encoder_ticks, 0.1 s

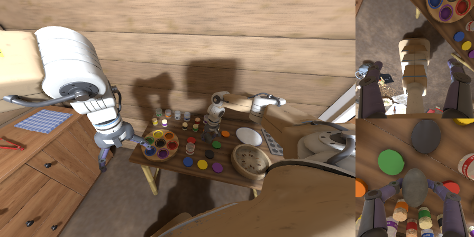R joints 60 51 -73 61 -75 -13 24, 395 -475 52, -1 1 -100, 32 95 0, 35, tips 0 -26 145, 0 25 145. L joints 120 -14 -103 78 -75 32 -87, 348 -16 320, 0 0 -100, 0 -100 0, 126, tips 0 75 146, 0 -74 147. Torso joints 600. Base. Head -32 42. Camera 89 -48 676, 63 -39 -67, -53 -85 0
2729,2628,1222,2737,1199,1905,2317,35,0,-26,145,0,25,145,3413,1890,872,2938,1190,2413,1057,126,0,75,146,0,-74,147,600,0,0,2048,1685,2525

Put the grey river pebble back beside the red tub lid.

2750,2532,1180,2566,1245,1931,2212,20,0,6,130,0,-20,120,3412,1889,872,2938,1190,2413,1058,126,0,75,146,0,-74,147,600,0,0,2048,1685,2525
